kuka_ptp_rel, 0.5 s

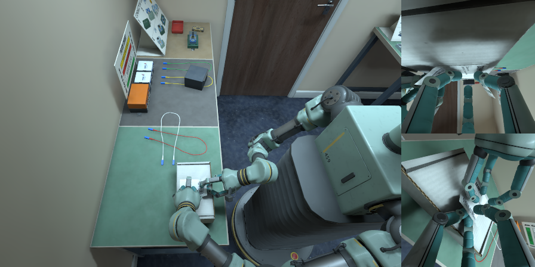R joints 30 4 -52 123 31 -132 154, 510 -13 952, 81 0 -59, 30 -86 41, 7, tips 0 -7 146, 17 10 147, -6 4 146. L joints 61 19 -54 72 119 -87 -92, 581 -15 956, -3 -74 -67, 90 26 -34, 27, tips 0 21 146, 19 -11 146, -18 -10 147. Torso joints 402. Base. Camera 577 277 1774, -5 -55 -83, -100 3 4

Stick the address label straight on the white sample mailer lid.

R: PTP_REL {A1 -5.33, A2 -2.92, A3 1.71, A4 3.86, A5 -4.21, A6 -1.87, A7 -4.26}
R: GRIP(0.0)
R: SET_index({index_x 2.2, index_y 1.3, index_z 0.0})
L: PTP_REL {A1 -0.20, A2 0.09, A3 0.01, A4 0.17, A5 -0.11, A6 0.11, A7 -0.08}
L: GRIP(32.4)
L: SET_thumb({thumb_x 0.0, thumb_y 1.0, thumb_z 0.6})
L: SET_index({index_x 1.4, index_y 0.5, index_z 0.1})
